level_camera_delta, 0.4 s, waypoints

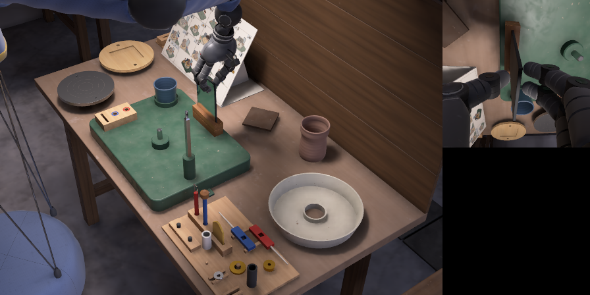R -35 1110 1596, -19 97 14, -82 -8 -57, 17, tips 0 -20 176, 15 19 178, -15 20 179. Base. Camera 2106, 0 65 76, 100 0 0

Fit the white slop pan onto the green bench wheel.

R531460464498500497551t500470500i500528500m500528499 B500500500
